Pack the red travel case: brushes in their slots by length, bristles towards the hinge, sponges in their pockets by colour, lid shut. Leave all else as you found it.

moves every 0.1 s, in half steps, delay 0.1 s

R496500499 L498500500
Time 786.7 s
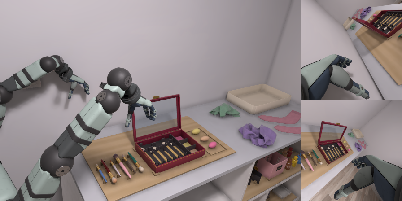C527 R500616438499600500574501568081t513490603i518589604m503590605r489590602e443626393 L424642534501600500426501433081t513510603i518411604m503411605r489410602e356623486

R496496499e502498502 L498496500
R498486498e504490503 L498486500e502488500
R498474498e504476503 L496474497e502476502
R496462497e502466502 L496462497e504466503
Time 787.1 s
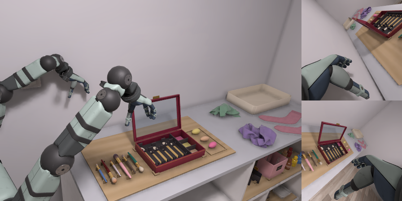C527 R500614438499600500574501568081t513490603i518589604m503590605r489590602e443625393 L424640534501600500426501433081t513510603i518411604m503411605r489410602e356622486

R496452499e509466511 L498452500e508460497
R498444500e520474529 L498444500e517460490
R498450500e513470520 L498450500e513460496
R498458500e503462505 L498458500e504460503
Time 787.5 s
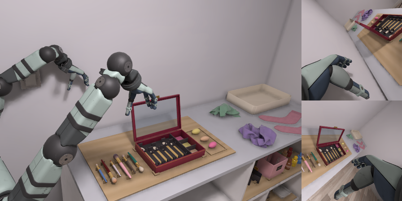C527 R500603438499600500574501568081t513490603i518589604m503590605r489590602e445618395 L424629534501600500426501433081t513510603i518411604m503411605r489410602e358614484

R496458499e500458498 L496460497e502460502
R496456497e500458500 L496458497e502460502
R496458497e502460502 L496458499e504460503
R496458499e504462503 L498458500e504460501
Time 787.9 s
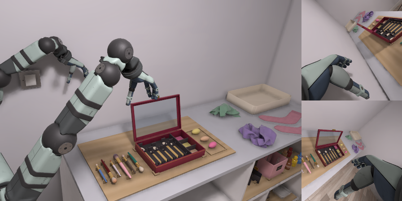C527 R500594438499600500574501568081t513490603i518589604m503590605r489590602e445608396 L424620534501600500426501433081t513510603i518411604m503411605r489410602e358604484

R498460500e502460500 L498458500e504460501
R498458500e503462505 L498456498e504460501
R496456497e503462505 L496456497e504460501
R496458499e500458500 L496458499e502460502
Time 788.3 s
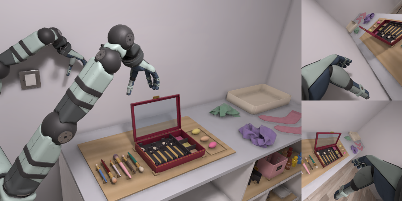C527 R500585438499600500574501568081t513490603i518589604m503590605r489590602e446599396 L424611534501600500426501433081t513510603i518411604m503411605r489410602e358595484

R496458499e498458498 L496458499e502460502
R496460499e498456498 L498460500e501460504
R496468499e490450485 L498468500e493460509
R496478497e488458482 L498480500e490468511
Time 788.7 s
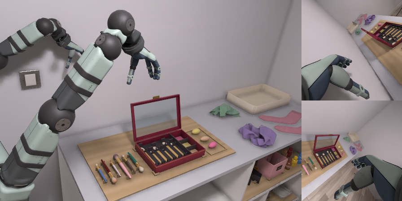C527 R500576439499600500574501568081t513490603i518589604m503590605r489590602e445590395 L424602534501600500426501433081t513510603i518411604m503411605r489410602e358586485

Re495480493 L496490497e497486508
hold
hold
L498498500
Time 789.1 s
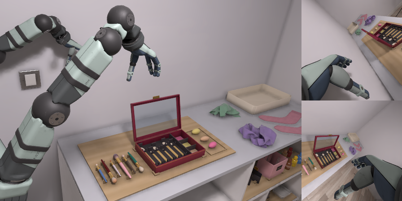C527 R500574438499600500574501568081t513490603i518589604m503590605r489590602e443584392 L424600534501600500426501433081t513510603i518411604m503411605r489410602e356582486

hold
hold
B498497502
B495491506
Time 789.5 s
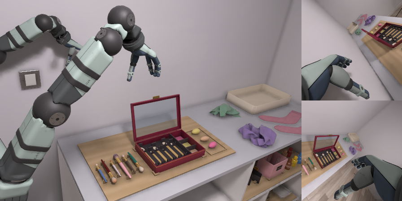C527 R500574438499600500574501568081t513490603i518589604m503590605r489590602e443584392 L424600534501600500426501433081t513510603i518411604m503411605r489410602e356582486

B491484511
B488477514
B485471518
B482465522
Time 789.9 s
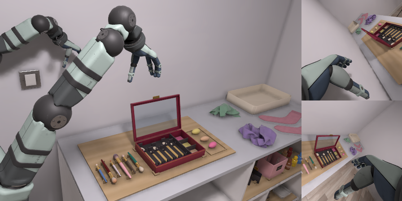C527 R501574435499600500571501570081t513490603i518589604m503590605r489590602e445584388 L421600528501600500429501430081t513510603i518411604m503411605r489410602e355582479

B479460526
B476455529
B474450532
B472446534
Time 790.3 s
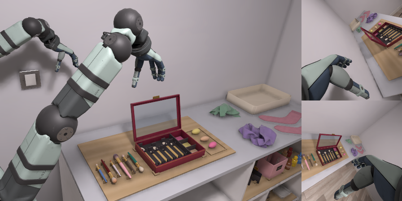C527 R504574427499600500565501576081t513490603i518589604m503590605r489590602e452584376 L417600513501600500435501424081t513510603i518411604m503411605r489410602e355582460

B471443536
B470440538
B469438540
B468437541
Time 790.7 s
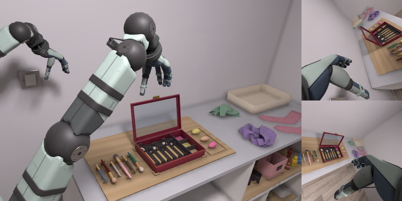C527 R509574415499600500556501583081t513490603i518589604m503590605r489590602e463584360 L413600491501600500443501418081t513510603i518411604m503411605r489410602e358582432

B468436541
B468436540
B468437540
B468439539
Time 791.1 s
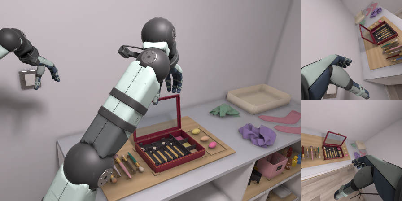C527 R517574404499600500546501589081t513490603i518589604m503590605r489590602e478584343 L412600467501600500454501411081t513510603i518411604m503411605r489410602e365582402

B470442538
B472445536
B473448533
B475452530
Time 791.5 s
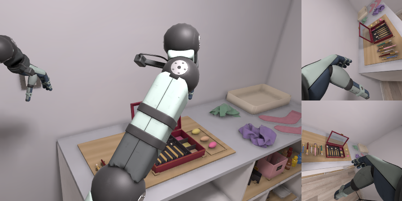C527 R524574394499600500535501594081t513490603i518589604m503590605r489590602e493584330 L413600445501600501465501407081t513510603i518411604m503411605r489410602e374582375

B478456528
B480462525
B483468521
B486474516
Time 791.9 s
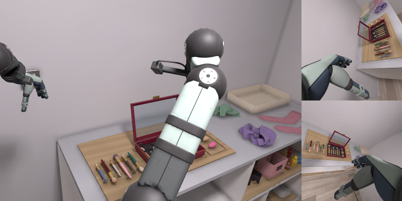C527 R531575388499600500528501596081t513490603i518589604m503590605r489590602e505584321 L416600430500600501472501404081t513510603i518411604m503411605r489410602e382582356

B489480513
B493487509
B497493504
B500497502
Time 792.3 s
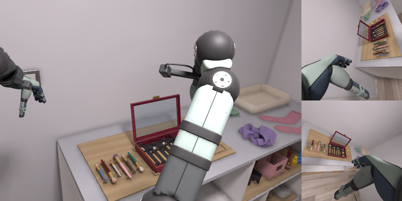C527 R534574385499600500524501597081t513490603i518589604m503590605r489590602e511584317 L418600423500600501476501403081t513510603i518411604m503411605r489410602e387582347

B502495503
B504491505
B506485508
B508480511
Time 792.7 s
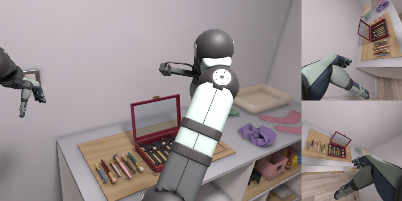C527 R534574388499600499523501597081t513490603i518589604m503590605r489590602e513584317 L418600424501600500477501403081t513510603i518411604m503411605r489410602e389582346

B510474514
B512470517
B514466520
B515462522
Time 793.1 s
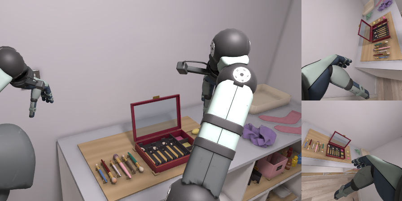C527 R543574394499600500519501598081t513490603i518589604m503590605r489590602e523584322 L425600425501600501481501402081t513510603i518411604m503411605r489410602e398582346

B517458524
B519454526
B521450528
B523447530
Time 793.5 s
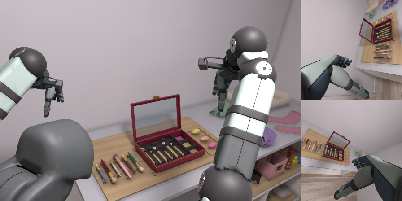C527 R554574405499600499511501599081t513490603i518589604m503590605r489590602e540584332 L434600427501600501489501401081t513510603i518411604m503411605r489410602e413582346

B524444532
B525441533
B526439534
B527437536
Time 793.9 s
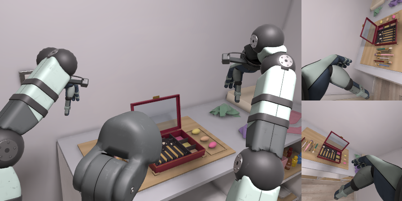C527 R569574421499600499501501600081t513490603i518589604m503590605r489590602e561584347 L447600431500600501498501400081t513510603i518411604m503411605r489410602e433582349

B527435537
B528434537
B529433538
B529432539
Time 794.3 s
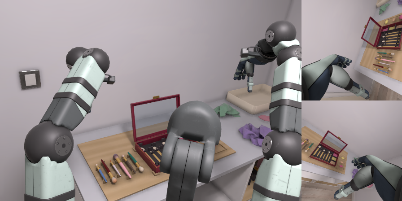C527 R583574441499600499490501600081t513490603i518589604m503590605r489590602e583584366 L461600437500600501510501400081t513510603i518411604m503411605r489410602e456582354

B529432539
B530432538
B529432538
B528433538
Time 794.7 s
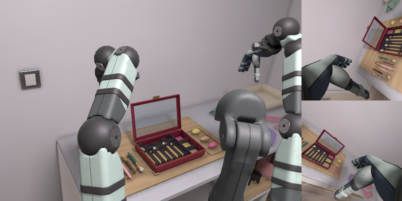C527 R595574464499600499478501598081t513490603i518589604m503590605r489590602e604584389 L475600446500600501521501402081t513510603i518411604m503411605r489410602e479582362

B528435538
B528437536
B527438535
B525440534
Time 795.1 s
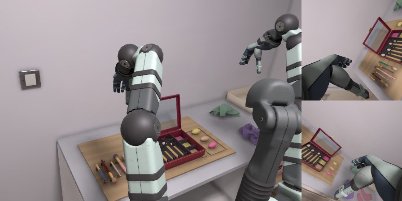C527 R605574487499600499468501595081t513490603i518589604m503590605r489590602e622584413 L486600455500600501532501405081t513510603i518411604m503411605r489410602e501582373

B524443532
B523446531
B521449529
B520452527
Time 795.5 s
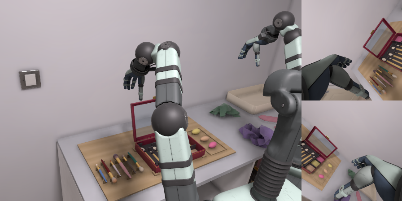C527 R610574507499600499458501591081t513490603i518589604m503590605r489590602e635584436 L496600464500600501541501409081t513510603i518411604m503411605r489410602e518582384

B518456525
B517460523
B515464520
B513469517
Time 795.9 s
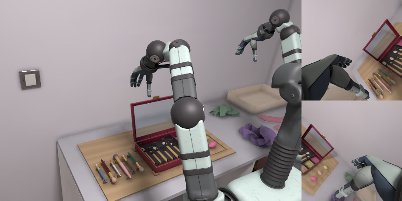C527 R613574523499600499452501588081t513490603i518589604m503590605r489590602e643584455 L502600472500600501548501412081t513510603i518411604m503411605r489410602e531582394

B510474515
B508478512
B507483510
B505488507
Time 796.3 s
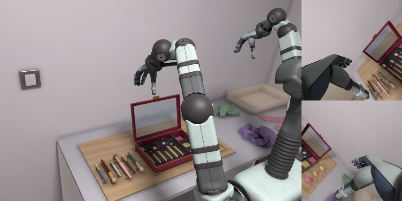C527 R614574532500600499448501586081t513490603i518589604m503590605r489590602e648584467 L506600476500600501552501414081t513510603i518411604m503411605r489410602e539582400

B503493504
hold
hold
R499498494
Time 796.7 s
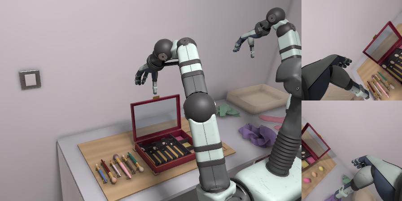C527 R614574535500600499447501585081t513490603i518589604m503590605r489590602e649584470 L506600478500600501553501415081t513510603i518411604m503411605r489410602e541582402

hold
hold
hold
Lm500502500
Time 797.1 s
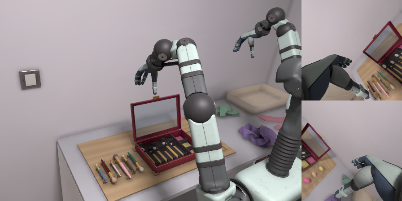C527 R614574534500600499447501585081t513490603i518589604m503590605r489590602e649584470 L506600477500600501553501415081t513510603i518411604m503411605r489410602e541582402

Li498500500m500517498r500511501
Li496500500m500540486r500539494
Li496500500m501548466r501552474
Li497500500m502534461r502542458
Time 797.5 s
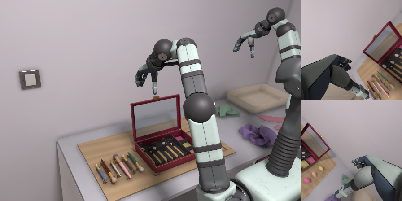C527 R614574534500600499447501585081t513490603i518589604m503590605r489590602e649584470 L506600477500600501553501415072t513510603i515411604m503440598r489436601e541582402

Lm502514471r502519461
hold
hold
R498512498t500501500i500499500m500499500r500499500 L497510495500504500500t500499500m500500499r500500497
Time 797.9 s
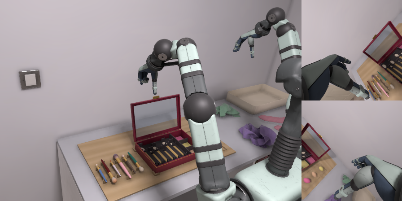C527 R614574535500600499447501585081t513490603i518589604m503590605r489590602e649584470 L506600477500600501552501415061t513511603i513411604m505463563r492466558e541582402

R494528499t500504501i500496501m500496500r500496500 L492526497500508500500t500496501i500503501
R486554502500502500500t500504501i500495501m500495500r500495500 L482548498500516500500t500493501i500507501
R479580503t500506501i500495501m500495500r500495500 L474572496500524500500t500491501i500510501
R473606504500504500500t500503501i500498501m500499500r500496500 L468594498502534500500t500489500i500511500
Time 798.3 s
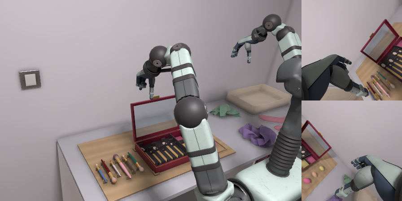C527 R612584536500600499448501585080t513493604i518585605m503586605r490586602e651581465 L504608478500600500545500411053t513505604i513417605m505463563r492466556e534583398

R471622508t500509501i500496501m500499500 L464610499502544500500t500489500i500510500
R470628510500504500500t500501500i500499500m500499500r500499500 L460620501500550500500t500489500i500510500
R472630512500506500500t500503501 L462622501500554500500t500489500i500511500
R474632513502506500500t500511501i500495501m500495500 L467622502500558500500t500488500i500511500
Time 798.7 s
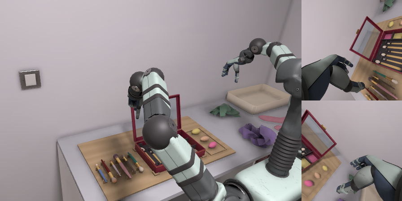C527 R606610538500600499451501587071t513499605i518581606m503584605r490583602e641578452 L495632478499600501513501401033t513492604i513430605m505463563r492466556e514593389

R478632511502506500500t500498499i500501499m500499500 L472620500502560500500t500490500i500511500
R479632509500506500500t500504500i500498500m500498500 L474620500502564500500t500492500i500504500
R479632509500506500500t500510500i500494500m500496500 L474620500500568500500t500498500i500504500
R481632509500506500500t500495499i500502499m500501500 L476618501500572500500t500497500i500503500
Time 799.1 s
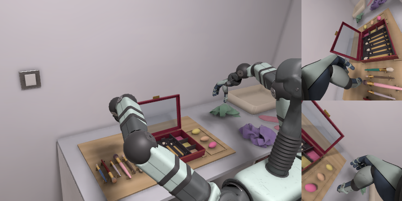C527 R600639540501600499455501589066t513502606i518580606m503581605r490583602e626582450 L488659478499600501466501406017t513481605i513440605m505463563r492466556e503607389

R483634510500506500500i500503499m500501500e475524535 L480614501500572500500t500498499
R485634508500508502500e499516548 L486598500500566500500t501487497i501513497m500500498r500500498
R487628506502508502500e506520559 L490580501500558502500t500498500i500501500m499500500r500500499
R489614505502506500500e492530557 L494556499500542502500t500494499i500506499m500500499
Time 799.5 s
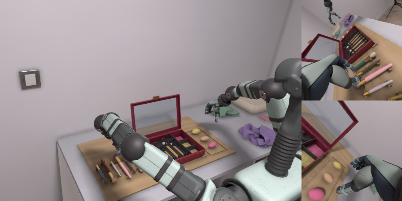C527 R596669542500600499460501591071t513498605i518581605m503581605r490583602e620586457 L484683479500600501424500435006t513474603i514448604m505463562r492466555e500618402

R492594503500506500500e487534553 L498534498500526500500t499505501i499494501m500500501r500500501
R494564501500504500500e494526542 L498514498502512500500i499496501
R496538499e498518528
R500516498e496512516
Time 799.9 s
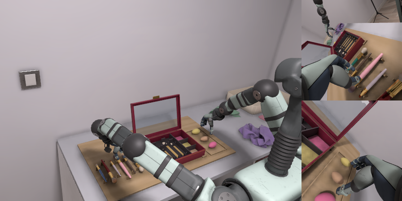C527 R594687543500600499463501593072t513497605i518581605m503581605r490583602e619592467 L482690479499600502414500449011t513477604i513444605m505463562r492466555e501624410

R502504498500502500500e497506508
hold
hold
hold
L504498499
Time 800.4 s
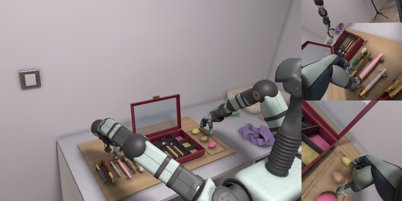C527 R593688543500600499464501593072t513497605i518581605m503581605r490583602e619593469 L482690479499600502414500449012t512478604i513443606m505463562r492466556e501624410

hold
hold
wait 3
R504498499 L505496497
hold
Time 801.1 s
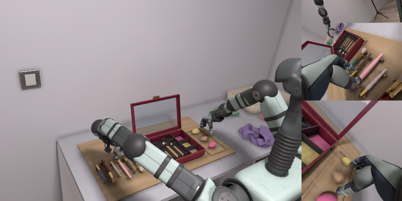C527 R593688543500600499463501593072t513497605i518581605m503581605r490583602e619593469 L482690479499600502414500449012t512478604i513443606m505463562r492466556e501624410

hold
hold
L504510501
L506524501
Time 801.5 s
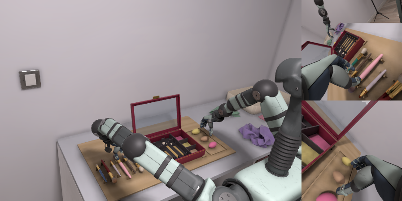C527 R594688543500600499463501593072t513497605i518581605m503581605r490583602e619593469 L483689479499600502414500449012t512478604i513443606m505463562r492466556e501624410

L506536499498500498500
L504540499
L504534501
L504520499
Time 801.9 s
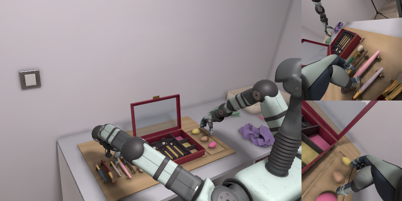C527 R594688543500600499463501593072t513497605i518581605m503581605r490583602e619593469 L483698479500600501414501449012t512478604i513443606m505463562r492466556e500628411

L504508499
hold
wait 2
Lt500497501i500504500
Lt500496501i500506500
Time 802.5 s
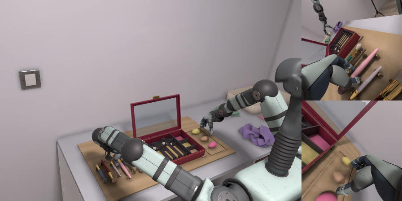C527 R594688543500600499463501593072t513497605i518581605m503581605r490583602e619593469 L483700479500600501414501449012t512478604i513443606m505463562r492466556e500629412

Lt500495500i500506500
Lt500494500i501506500
Lt500494500i501506500
Lt500498499i500503499
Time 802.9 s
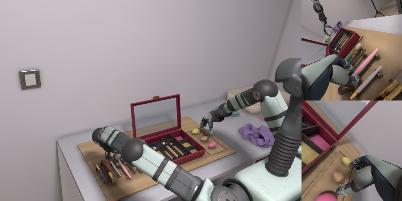C527 R594688543500600499463501593072t513497605i518581605m503581605r490583602e619593469 L483700479500600501414501449005t513474605i513449606m505463562r492466556e500629412

Lt501494498i501507497m500500499r500500499
Lt501490496i502511495m500500497r500500497
Lt501488496i502512496
Lt501488496m500500497
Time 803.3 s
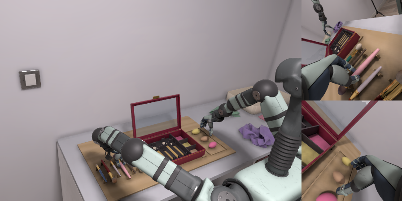C527 R594688543500600499463501593072t513497605i518581605m503581605r490583602e619593469 L483700479500600501414501449004t513473605i513451605m505463561r492466555e500629412

Lm500500497r500500498
Lr500500498
Lm500500497r500500498
L502492498
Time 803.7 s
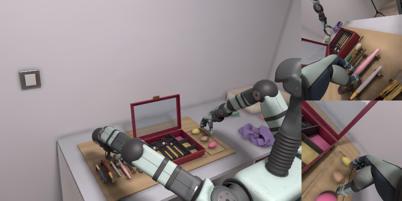C527 R594688543500600499463501593072t513497605i518581605m503581605r490583602e619593469 L483700479500600501414501449003t513473604i513451606m505463558r492466552e500629412

L502480498t501490497i502510496m500500498r500500498
L502460498t501491498i502509497m500500498
L504442499500500502500m500500498r500499498
L514440504499500504500m500500498r500499498
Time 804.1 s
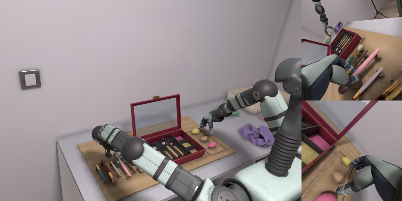C527 R594688543500600499463501593072t513497605i518581605m503581605r490583602e619593469 L483695479500600501414501449003t513473604i514451605m505463555r492466550e500627411

L529452512499498506500t501491497m500499498
L551470525497498510500i500508497r500499499
L573484540496498516500
L592494551495498524500
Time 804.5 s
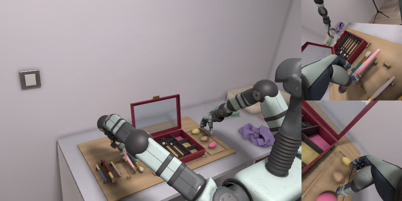C527 R594688543500600499463501593072t513497605i518581605m503581605r490583602e619593469 L489686482496600500415496448004t513473604i514451606m505462553r492465548e503619411

L601498556492498531500t501492498
L594504551491496533500
L575512539492496531500e557486552
L551516525494498525500
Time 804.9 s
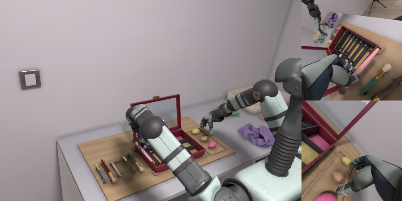C527 R594688543500600499463501593072t513497605i518581605m503581605r490583602e619593469 L508685494475597494419476447004t513473604i513451605m505462553r492464547e514611420

L528514514498498516500
L511508506499500508500
L504504499
hold
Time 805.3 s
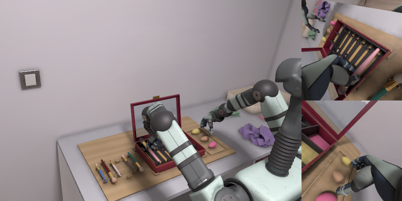C527 R594688543500600499463501593072t513497605i518581605m503581605r490583602e619593469 L515688498463592491424464447004t513473604i513451605m505462553r492464547e521610426

hold
hold
hold
L504508501
L508516503
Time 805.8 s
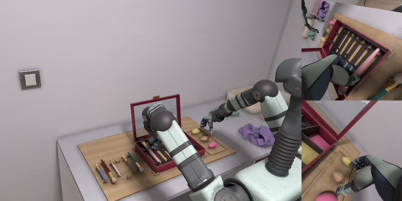C527 R594688543500600499463501593072t513497605i518581605m503581605r490583602e619593469 L515689498462592491424463447004t513473604i513451605m505462553r492464547e521610426

L506516503
L502512500
L500512498
L501512496
